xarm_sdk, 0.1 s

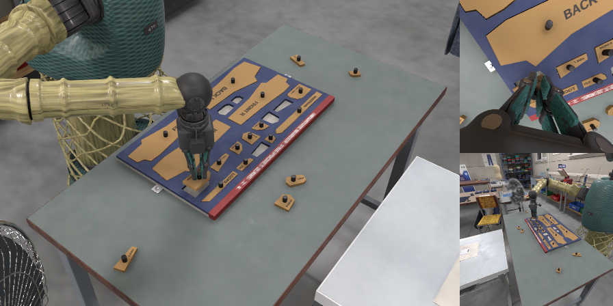R 641 -354 54, 1 0 -100, 73 68 1, 11. Base. Camera 1214 -1047 996, -40 58 -71, 83 56 -1
arm.set_servo_cartesian([641.0, -354.0, 54.1, 179.7, 0.2, 132.8])
arm.set_gripper_position(82)
base.move(0.0, 0.0, 0.0)

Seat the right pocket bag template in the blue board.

arm.set_servo_cartesian([639.8, -357.9, 43.6, 179.9, 0.4, 133.2])
arm.set_gripper_position(0)
base.move(-0.1, 0.0, 0.0)
